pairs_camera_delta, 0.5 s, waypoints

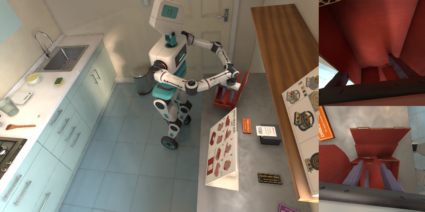R 519 -54 1547, 9 67 74, -82 -37 44, 54. L 517 -55 1647, -9 95 30, 89 21 -40, 104. Base. Camera 1279, -17 -66 -73

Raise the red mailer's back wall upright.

R: position x=-21 y=+17 z=+18 rotation rx=-2.5 ry=-1.3 rz=-7.8 grip=-1 | L: position x=+2 y=+9 z=+11 rotation rx=+1.9 ry=-1.4 rz=+1.1 grip=+1 | base forward=+0 left=+0 turn_left=+0.0
